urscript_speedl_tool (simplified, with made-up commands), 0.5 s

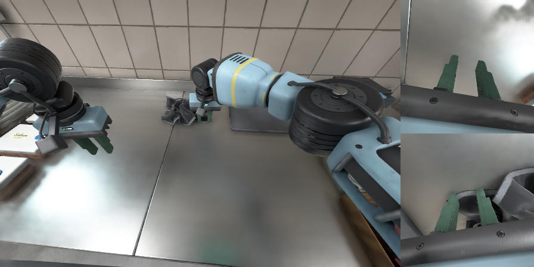R 17 391 463, -1 98 17, -100 -1 -3, 29. L -257 297 235, -1 100 9, -99 0 -10, 29. Base. Head 3 46. Camera 406, 0 72 70, 100 0 0

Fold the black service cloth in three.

right: speedl(in_tool([0.000, 0.003, 0.003, 0.00, 0.00, 0.00]), a=5)
right: rq_move(207)
left: speedl(in_tool([0.000, 0.000, 0.000, 0.00, 0.00, 0.00]), a=5)
left: rq_move(188)
set_base([0.000, 0.000, 0.000])
set_head([0.00, 0.00])
